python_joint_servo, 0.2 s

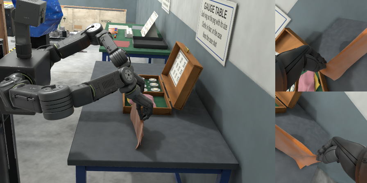R joints 110 50 -101 104 -106 68 -124, 575 -195 154, 0 0 -100, 100 5 0, 0, tips 12 32 105, 21 41 105, 6 42 105, -9 36 47, -18 35 43. L joints 119 22 -111 99 78 -69 83, 559 33 153, -1 0 -100, -100 -4 1, 0, tips 13 -33 105, 20 -41 105, 6 -41 105, -9 -36 47, -18 -35 43. Torso joints 649. Base. Camera 466 -1231 703, 7 92 -39, 100 -5 7
right.servo_j([1.927, 0.872, -1.771, 1.815, -1.854, 1.191, -2.172])
right.gripper.move(0.000)
right.move_thumb(0.012, 0.032, 0.105)
right.move_index(0.021, 0.041, 0.105)
right.move_middle(0.006, 0.042, 0.105)
right.move_ring(-0.009, 0.036, 0.047)
right.move_little(-0.018, 0.035, 0.043)
left.servo_j([2.069, 0.392, -1.933, 1.734, 1.353, -1.207, 1.446])
left.gripper.move(0.000)
left.move_thumb(0.013, -0.033, 0.105)
left.move_index(0.020, -0.041, 0.105)
left.move_middle(0.006, -0.041, 0.105)
left.move_ring(-0.009, -0.036, 0.047)
left.move_little(-0.018, -0.035, 0.043)
torso.move(0.649)
base.move(0.000, 0.000, 0.000)

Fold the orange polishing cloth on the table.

right.servo_j([1.914, 0.798, -1.790, 1.669, -1.818, 1.128, -2.275])
right.move_thumb(0.017, 0.064, 0.088)
right.move_index(0.015, 0.026, 0.098)
right.move_middle(0.004, 0.029, 0.097)
left.servo_j([2.042, 0.360, -1.939, 1.615, 1.358, -1.197, 1.396])
left.move_thumb(0.017, -0.064, 0.088)
left.move_index(0.015, -0.026, 0.098)
left.move_middle(0.003, -0.028, 0.097)
torso.move(0.647)
